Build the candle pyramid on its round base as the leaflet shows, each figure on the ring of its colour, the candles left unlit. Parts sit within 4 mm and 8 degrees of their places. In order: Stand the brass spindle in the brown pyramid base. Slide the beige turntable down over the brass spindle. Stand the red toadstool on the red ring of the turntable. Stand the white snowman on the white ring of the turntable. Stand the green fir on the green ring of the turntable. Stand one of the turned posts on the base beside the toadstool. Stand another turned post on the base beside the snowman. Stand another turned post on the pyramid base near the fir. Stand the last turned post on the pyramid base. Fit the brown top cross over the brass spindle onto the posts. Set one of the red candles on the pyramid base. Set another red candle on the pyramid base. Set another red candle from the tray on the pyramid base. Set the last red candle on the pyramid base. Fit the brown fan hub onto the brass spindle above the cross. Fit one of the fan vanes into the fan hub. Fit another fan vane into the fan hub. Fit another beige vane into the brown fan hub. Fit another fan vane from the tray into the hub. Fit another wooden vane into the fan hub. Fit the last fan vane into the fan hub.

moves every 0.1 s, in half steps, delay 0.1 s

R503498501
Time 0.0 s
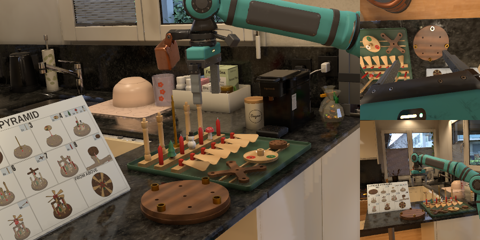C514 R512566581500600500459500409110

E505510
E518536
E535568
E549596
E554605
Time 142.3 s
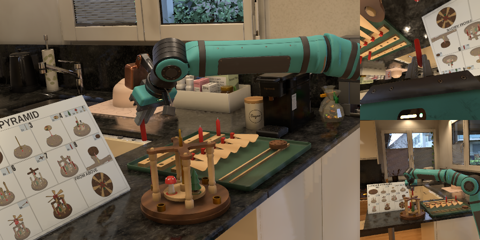C514 R466583601460576551421500438013

R487494365502530501500
R499504365502532501500
R519520371503536502500
R537538382504538502500
R560562407505538502500
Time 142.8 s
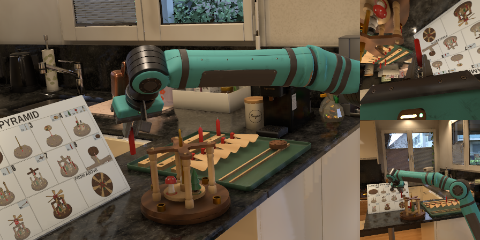C514 R463583570473575560409500459013

R573580434506536502500
R570590463506528502500
R558588484504518501500
R537570498
R520546502500504498500
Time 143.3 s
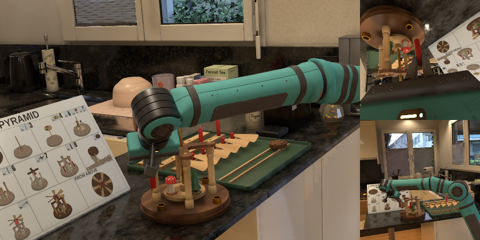C514 R477601555487571569402499482013

R508524501
hold
hold
hold
hold
hold
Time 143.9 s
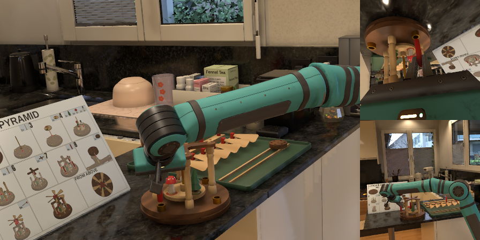C514 R479607555489571569401500484013

R504496503
R503496505
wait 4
R504498501
R502500500
R502504500
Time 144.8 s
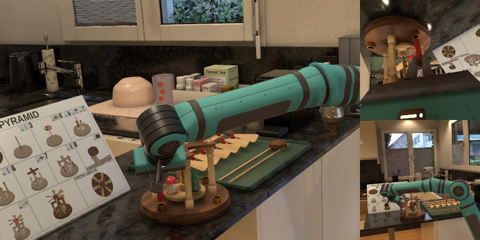C514 R479607555489571569401500484013

R502508500
R504510501
R504512501
R504510501
R502510500
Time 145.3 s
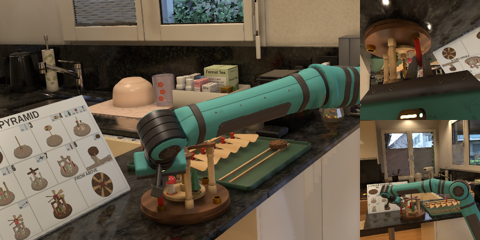C514 R479610555489571569401500484013

R502510500
R502510500
R504510501
hold
hold
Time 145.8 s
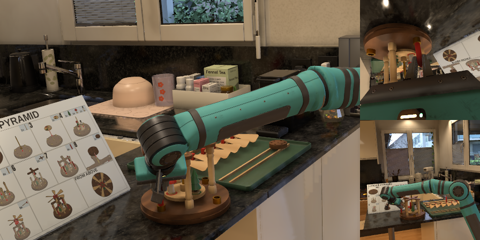C514 R479613555489571569401500484013

hold
R502498500500500500517
hold
hold
hold
hold
